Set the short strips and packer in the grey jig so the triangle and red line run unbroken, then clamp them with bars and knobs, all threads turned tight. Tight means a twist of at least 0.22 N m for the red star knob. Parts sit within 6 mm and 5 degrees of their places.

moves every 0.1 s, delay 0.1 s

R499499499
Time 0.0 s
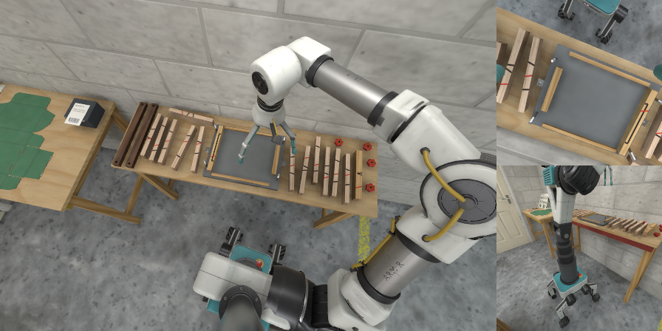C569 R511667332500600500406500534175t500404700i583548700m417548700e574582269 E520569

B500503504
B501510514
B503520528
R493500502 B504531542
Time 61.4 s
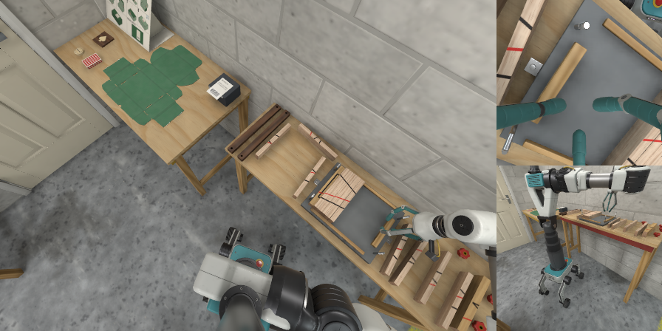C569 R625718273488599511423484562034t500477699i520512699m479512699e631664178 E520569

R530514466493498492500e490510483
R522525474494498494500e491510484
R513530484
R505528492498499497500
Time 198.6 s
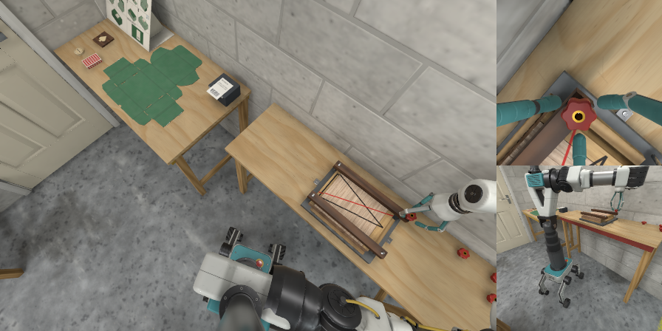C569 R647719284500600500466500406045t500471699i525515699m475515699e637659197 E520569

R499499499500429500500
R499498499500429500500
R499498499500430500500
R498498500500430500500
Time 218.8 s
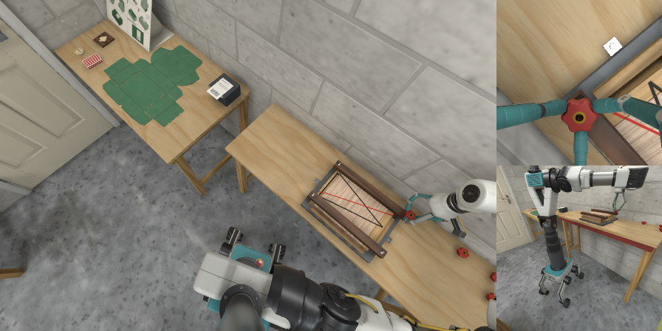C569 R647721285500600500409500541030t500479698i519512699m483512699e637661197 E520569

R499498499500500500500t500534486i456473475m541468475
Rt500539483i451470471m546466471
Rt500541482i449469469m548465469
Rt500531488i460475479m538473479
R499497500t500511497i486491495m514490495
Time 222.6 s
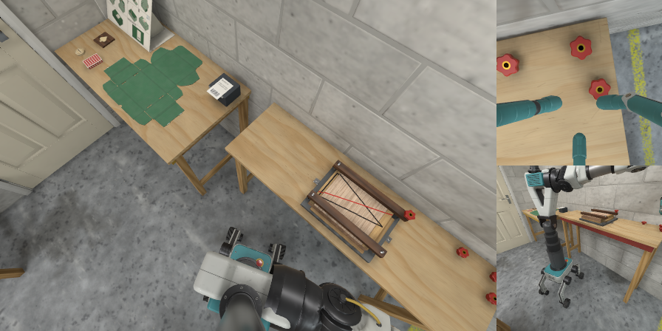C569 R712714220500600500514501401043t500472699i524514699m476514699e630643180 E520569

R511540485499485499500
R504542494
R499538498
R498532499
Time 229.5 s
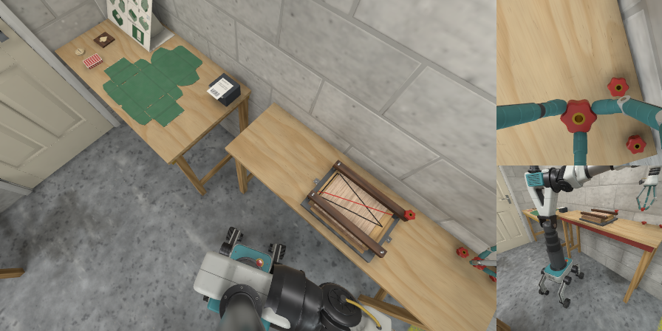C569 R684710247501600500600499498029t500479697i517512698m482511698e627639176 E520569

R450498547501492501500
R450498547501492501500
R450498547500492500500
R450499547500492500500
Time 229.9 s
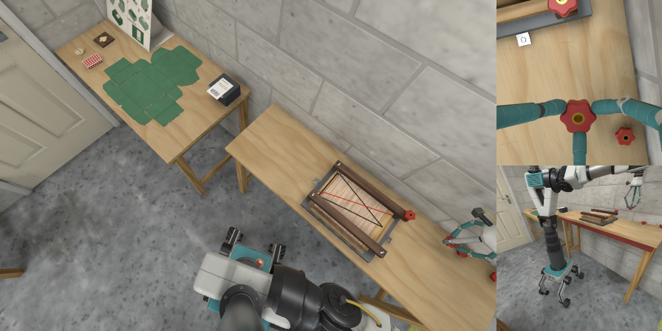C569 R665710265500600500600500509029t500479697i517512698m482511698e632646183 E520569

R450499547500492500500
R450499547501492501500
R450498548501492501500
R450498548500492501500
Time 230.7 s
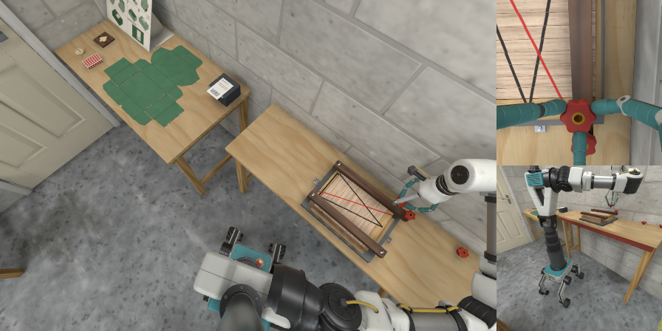C569 R631710299500600500596500528029t500478697i517511698m482511698e639668217 E520569

R450499547500492500500e498495551
R450498547501491500500e496489550
R450498546501492500500e494485549
R451498547501492500500e491485550
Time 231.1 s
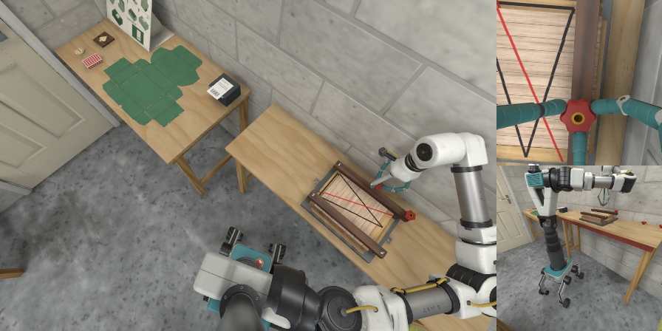C569 R614710316500600500592500538029t500478697i517511698m482511698e638665236 E520569

R451499546500492500500e488484551
R452499545500492501500e485488550
R459499538501493500500
R468498529501495500500
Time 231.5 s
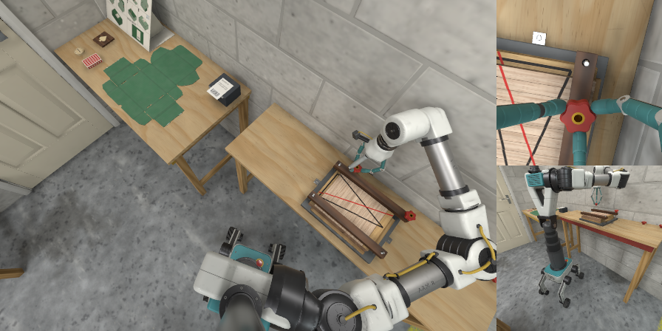C569 R599710330500600499589500546029t500478697i517511698m482511698e635661250 E520569

R481498516
hold
R497499501
hold
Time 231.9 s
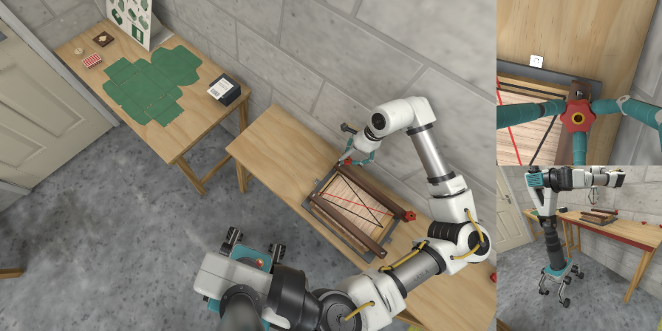C569 R593710336500600500587500549029t500478697i517511698m482511698e631660259 E520569

hold
R499500500500493500500
R498501500500486500500i453467470
R498502500500481500500
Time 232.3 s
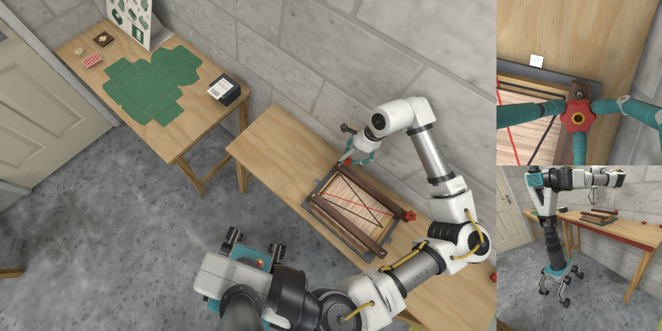C569 R593711336500600500584500555029t500478697i517511698m482511698e631661259 E520569

R497502500500479500500
R497502500500478500500
R497502500500478500500
R498502500500479500500
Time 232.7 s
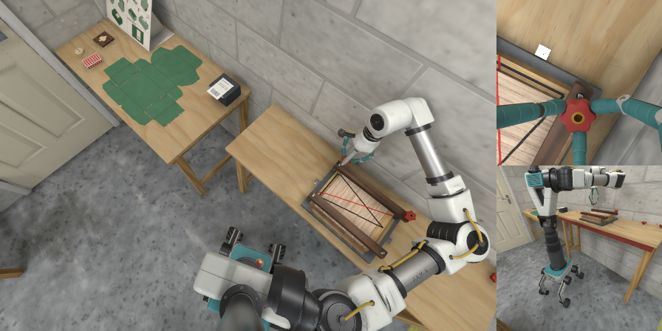C569 R593712336500600500569500572029t500478697i518511698m482511698e631661259 E520569

R498502501500479500500t500540484m548465469
R497502501500479500500
R497502501500479500500
R497502500500479500500
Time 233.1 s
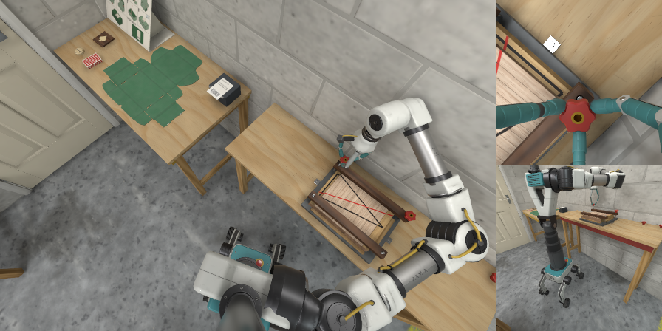C569 R592713337500600500545500589029t500478698i517511698m482510698e631662259 E520569

R498502500500479499500
R498502500500478499500
R497502500500478500500
R497503500500479500500
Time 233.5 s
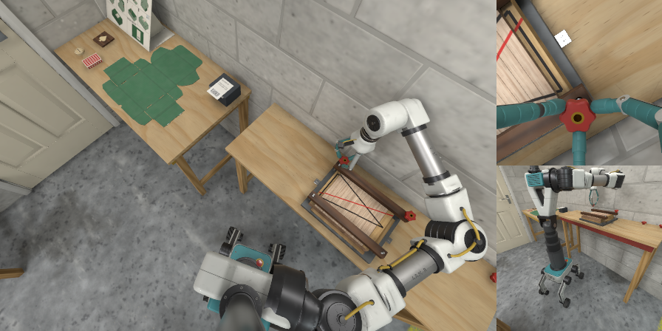C569 R592714337500600500520500598029t500478698i517511698m482510698e630662260 E520569

R497504500500481500500
R498507500500487500500
R498509500500493500500
R499509499
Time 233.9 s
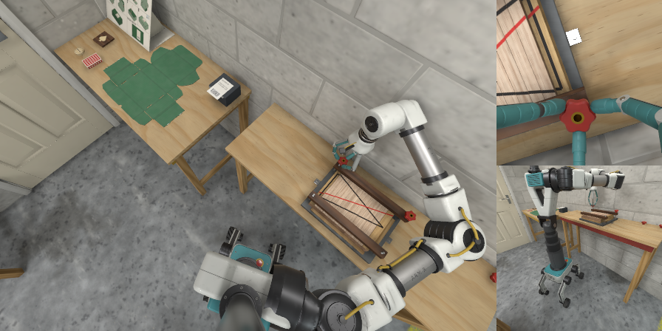C569 R592716337500600500503500600029t500478698i517511698m482510698e630663260 E520569

R499508499
hold
hold
hold
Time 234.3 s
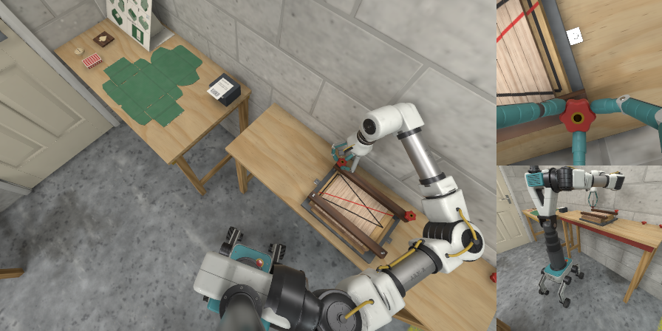C569 R592719337500600500502500600029t500478698i517511698m482510698e630664259 E520569

hold
R498500499
R498502499500504500500i454467471
R499502499500524500500
R499500499500547500500
R499500499500565500500
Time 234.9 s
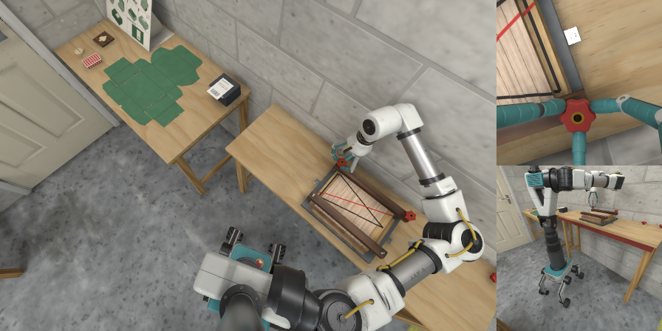C569 R592720337500600500510500599029t500478698i518510698m482511698e630664259 E520569

R499500499500571500500
R499500499500573500500e501501498
R499500499500573500500m547464468
R499500499500574500500
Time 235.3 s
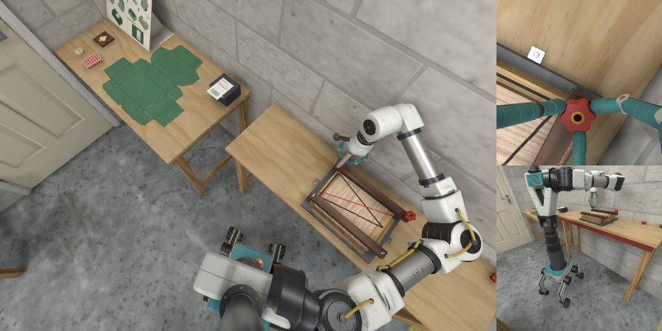C569 R592720337500600500579500562029t500478698i518510698m482511698e630665259 E520569

R499500499500574500500
R499500499500574500500
R498500499500573500500
R498500499501573500500
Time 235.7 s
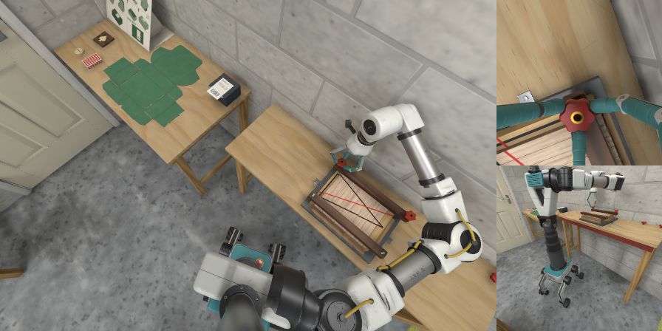C569 R592720337500600500598500478029t500477698i518510698m482510698e630666259 E520569

R498500499501573500500
R498500499500574500500
R498500499500574500500
R498500499500573500500
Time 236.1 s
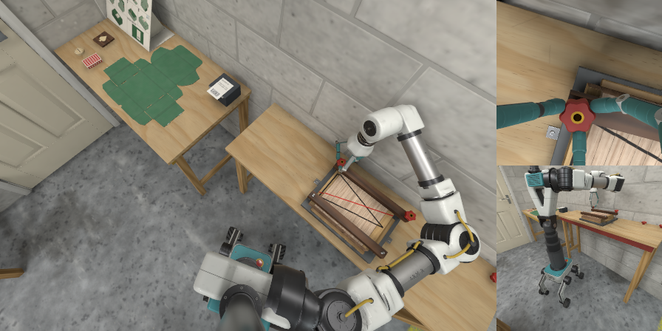C569 R592720337500600500534500406029t500477698i518510698m483510698e630667259 E520569

R498500500500573500500e500502499
R498500500500573500500t500541483i453469471m546464469
R498500500500573500500
R498500500500573500500
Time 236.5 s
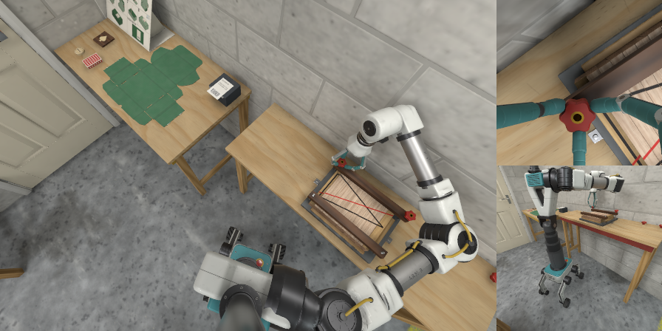C569 R592720337500600500459500409029t500477698i518510698m483510698e630668259 E520569

R498500500500573500500
R498500500500573500500e502494498
R499500500500573500500
R499500500500573500500
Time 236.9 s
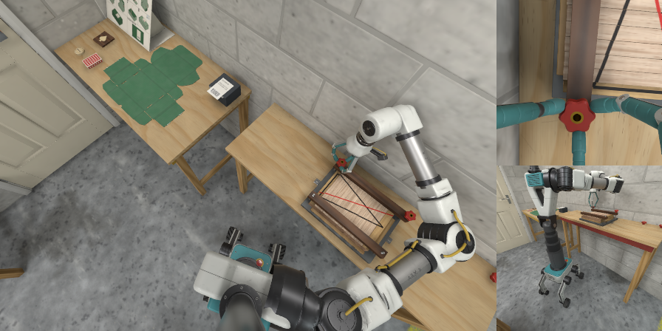C569 R592720337500600500401500485029t500477698i518510698m482510698e630667259 E520569

R499500500500569500500
R499500500500548500500i454469472m546464469
R499500499500525500500
hold
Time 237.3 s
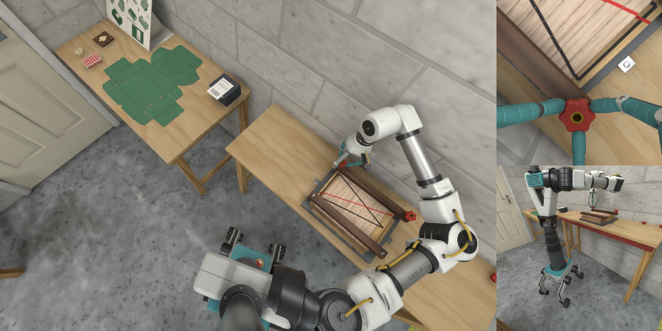C569 R592720337500600500416500554029t500477698i518510698m482510698e630668259 E520569

hold
hold
Rt500532489i464476482m537474480
R499500499500498500500t500511497i487491495m513490495
R499500499500497500500t500499500i501500500m499500500
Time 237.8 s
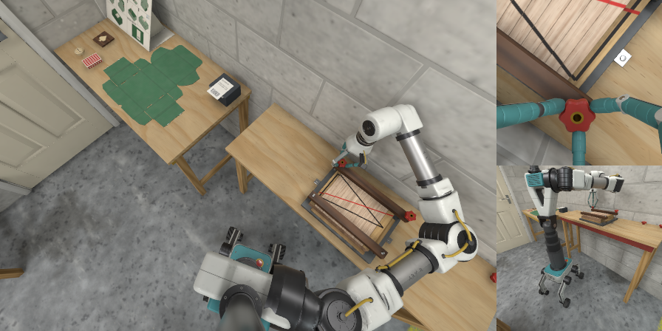C569 R592720337500600500418500558030t500477698i518510698m482510698e630668259 E520569

R499500499500495500500t500499500i501500500m499500500
R499500499500489500500t500499500i501500500m499500500
R499500499500480500500t500498500i501500500m499500500
R499499499500463500500t500498500i501500500m499501500e501496498
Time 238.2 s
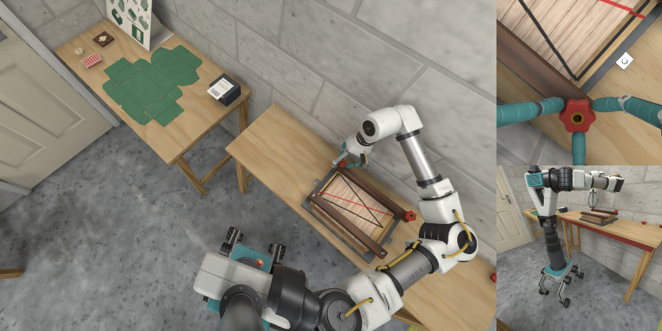C569 R592720337500600500414500550035t500474698i520512699m479511699e630668259 E520569

R499498499500447500500t500498500i501500500m499501500
R499497500500435499500t500501500
R499498500500431499500
R499498500500430500500t500502500
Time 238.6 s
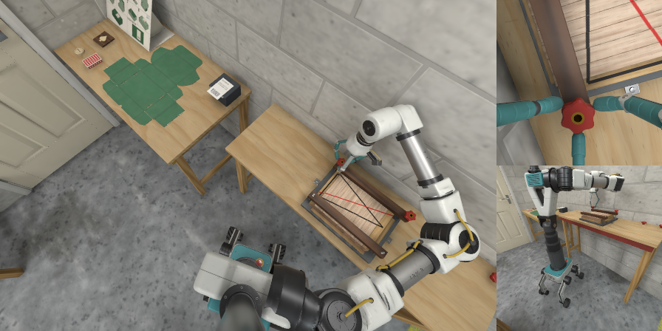C569 R592720337500600500401500489038t500473698i521512699m478512699e631667259 E520569

R499497500500430500500i502501500m499501500
R499497499500430500500
R499497499500430500500t500499500i502501500m498501500
R499498499500431500500t500498501i502501501m498501501
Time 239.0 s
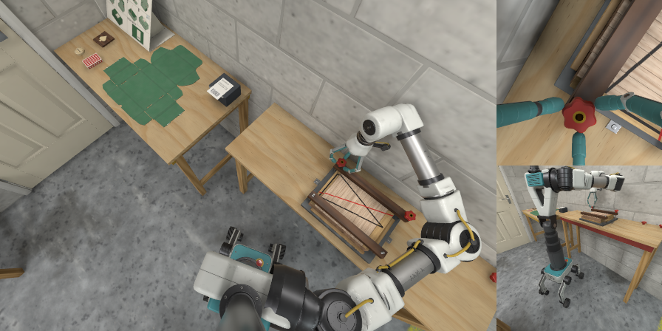C569 R592720337500600500452500412040t500474698i523513699m477513699e631666259 E520569

R499498499500431500500t500497501m498501501
R499499499500430500500
R499499499500430500500i501501500m500501500
R499499500500430500500m500501500e502496497
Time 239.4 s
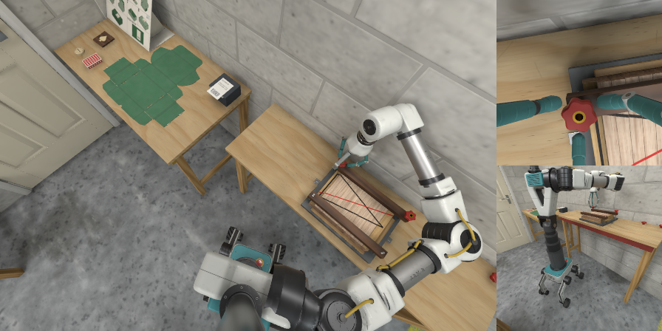C569 R592720337500600500534500406044t500472699i525514700m475514700e631665259 E520569

R499498500501430500500t500499500
R498498499501430500500
R498499499500430500500
R499499499500430500500
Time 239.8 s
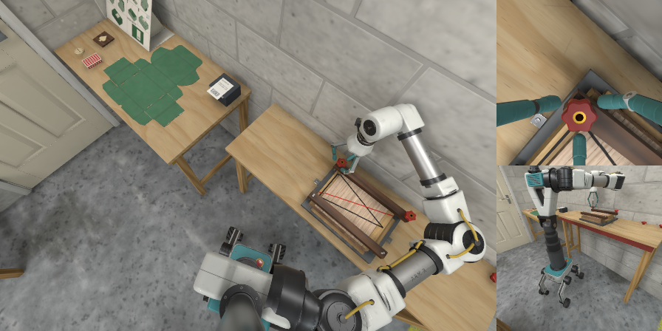C569 R592720337500600500589500454046t500471699i526515700m475515700e631664259 E520569

R499499500500431500500
R499498500500431500500
R499498499500430500500
R499499499500430500500
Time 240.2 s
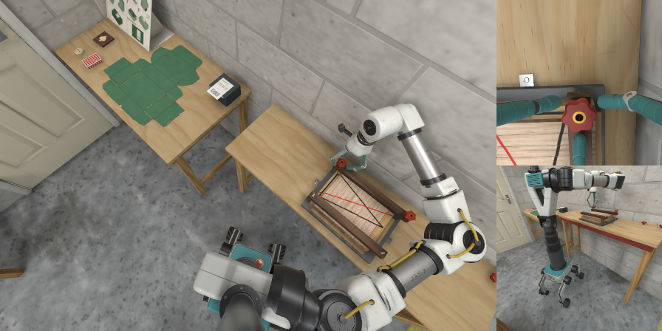C569 R592720337500600500594500535046t500471699i526515700m475515700e631664259 E520569

R499499499500430500500
R498499499500430500500
R498499500500434500500e501496499
R498499500500454500500
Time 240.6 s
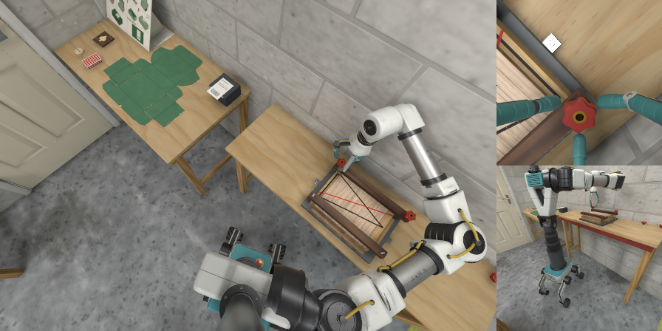C569 R592720337500600500535500594046t500471699i526515700m475515700e631663259 E520569

R499499499500476499500
R499498499
hold
hold
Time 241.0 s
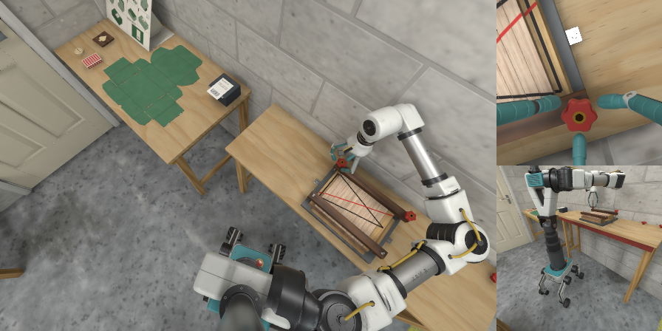C569 R592719337500600500505500600046t500471699i526515700m475515700e631662258 E520569

R499499499500501500500t500502500i497499500m503498500
Rt500504500i495498500m504497500
Ri496497500m504497500
R498499500500501500500t500504500i496497500m505497500
Rt500504501i496497500m501500500
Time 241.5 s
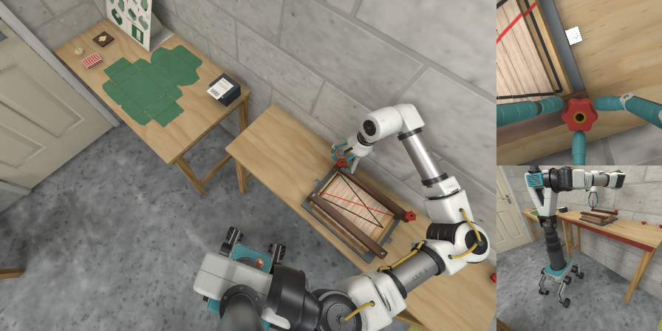C569 R592719337500600500505500600038t500474699i522513700m478512700e631662258 E520569

R498499499500503500500t500504501i499500500
R498499499500507500500t500507498i490495497m511494497
R499499499500515500500t500522492i471483488m532482487
R499499500500533500500t500530487i460477480m542475479
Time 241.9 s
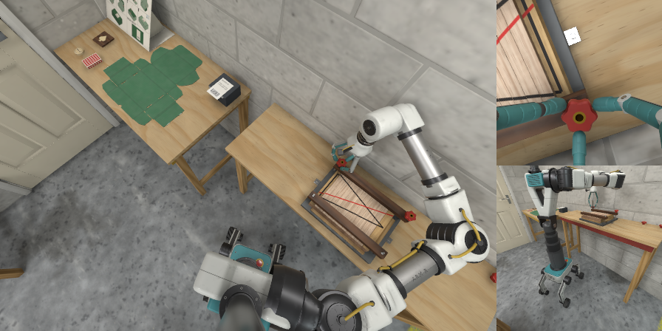C569 R592719337500600500511500599033t500478699i520511699m480512700e631662259 E520569

R498498500500552500500m540476480
R498498500501564500500t500533486i455475476m543474477
R498498500501569500500t500528489i460478480m539478481
R498498500500571500500t500533487i456475477m544476477
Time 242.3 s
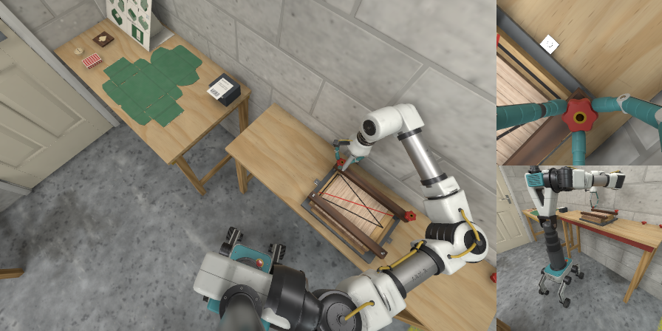C569 R592720336500600500566500575030t500479698i519511699m481510699e631663258 E520569

R499498500500571500500t500537484i451473472m549473472
R499498500500571500500t500535485i452473473m548473474
R499498500500571500500t500536484i451472472m549473472
R499498500500571500500t500540482i447470468m553471468e500500499
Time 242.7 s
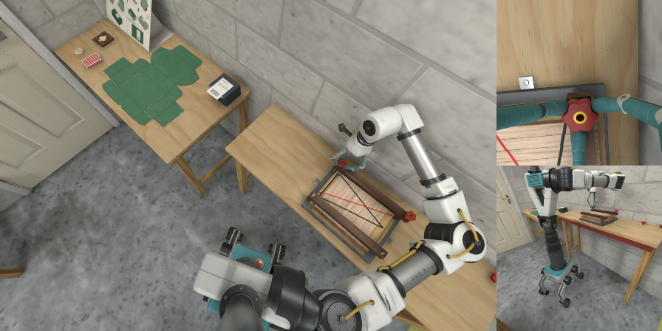C569 R592720336500600500600500499030t500480698i519511699m481510699e631664259 E520569

R499498500500571500500t500537484i449472471m550473472
R499498500501571500500t500538484i449471470m551472471
R500498500501571500500t500540482i446470467m553471468
R500498499500571500500t500533487i454474475m546475476
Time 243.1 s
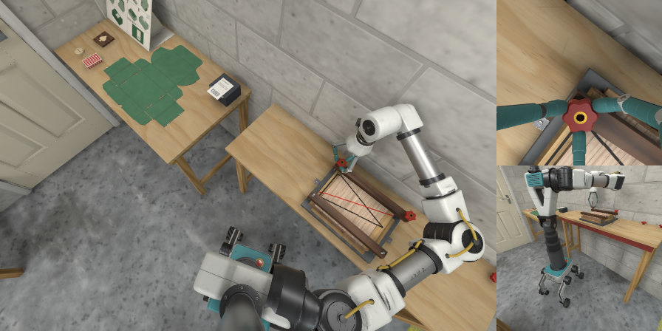C569 R592720337500600500564500423029t500480698i519511699m481511699e631665259 E520569

R500498499500571500500t500529489i458476479m542478479
R499498499500571500500t500533486i453473474m547475475
R499498499500571500500t500538483i448471469m551472470
R499498499500571500500t500540482i446470467m553471468e501500499
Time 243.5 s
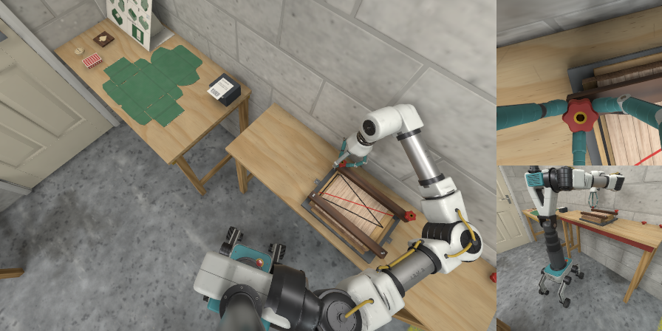C569 R592720337500600500484500401030t500480698i519511699m481511699e631666259 E520569

R499498498500571500500t500533487i453474475m546476476
R499498498500571500500t500531487i455475476m544477477
R499498498500571500500t500527490i460478480m540480481
R498498498500571500500t500532487i455475476m545477477
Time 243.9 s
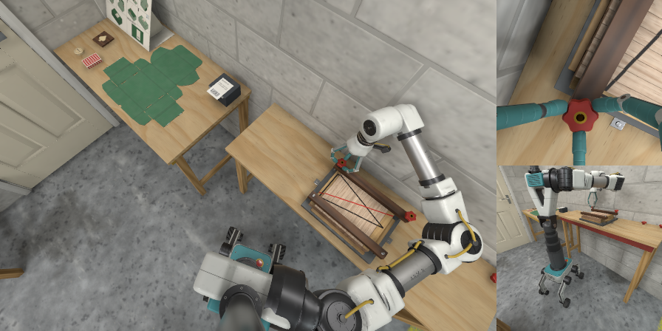C569 R592720337500600500420500439030t500480698i519511699m481511699e631665258 E520569

R498498498500571499500t500536485i450472472m549474473
R498498498500571499500t500540482i446470467m554471468
R498498499500567500500
R497498499500547500500
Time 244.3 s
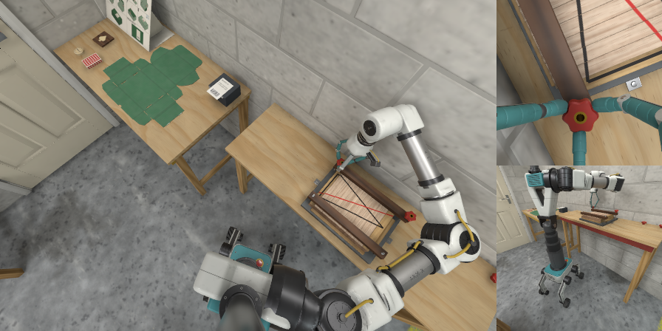C569 R592720336500600500405500531029t500480698i519511699m482511699e630667259 E520569

hold
hold
hold
hold
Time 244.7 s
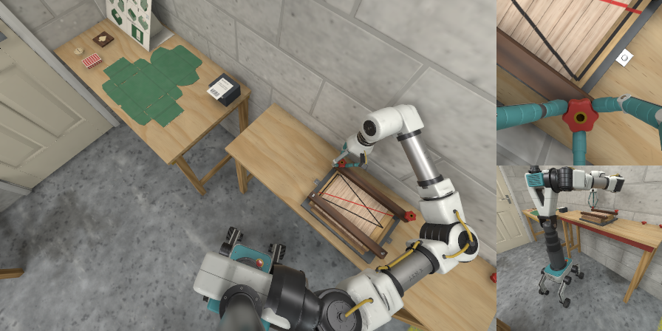C569 R592720337500600500419500559029t500480698i519511699m482511699e630667259 E520569

Rt500530488i457477478m542478479
Rt500510497i484492495m515492495
R497498499500497500500t500499500i501500500m500500501
R497498499500495500500t500499500i501501500m499501500
R498498499500489500500t500499500i501501500m499501500
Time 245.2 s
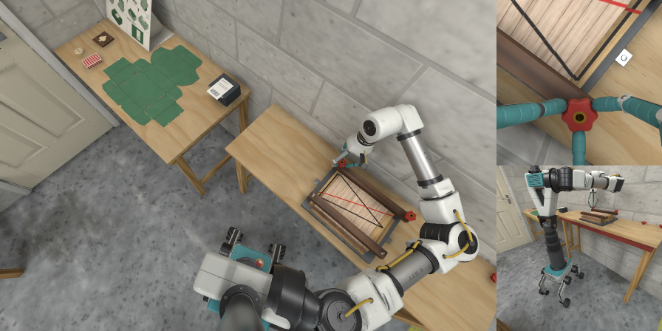C569 R592720337500600500418500557034t500477698i521512699m479511700e630667259 E520569

R498498499500480499500t500499499i502501500m500501499
R498498499500463499500t500497500i503502500m498502500
R499499499500446499500
R499499500500435500500i502501500m498502500
